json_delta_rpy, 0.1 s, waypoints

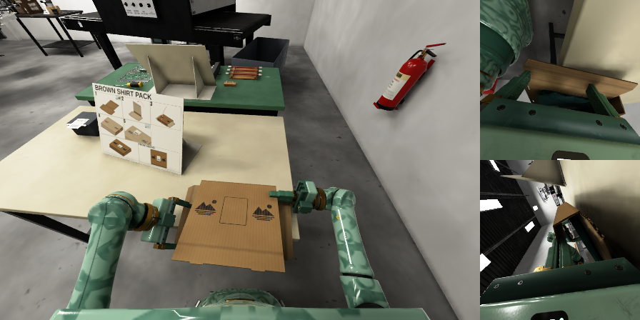R 408 -107 880, 9 100 0, -16 1 -99, 2. L 335 172 819, 14 -55 -82, 97 -9 22, 109. Base. Head 0 49. Camera 152 -1 1345, 66 0 -75, 0 -100 0

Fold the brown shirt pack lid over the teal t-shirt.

{"right": {"position": {"x": -2.3, "y": 1.2, "z": -15.2}, "rotation": {"roll": -2.1, "pitch": -18.6, "yaw": 1.0}, "grip": 0.00}, "left": {"position": {"x": 0.3, "y": -0.2, "z": -6.6}, "rotation": {"roll": 0.3, "pitch": -0.7, "yaw": 0.4}}, "base": {"forward": 0.0, "left": -0.5, "turn_left": 0.0}, "head": {"pan": -0.2, "tilt": 0.0}}
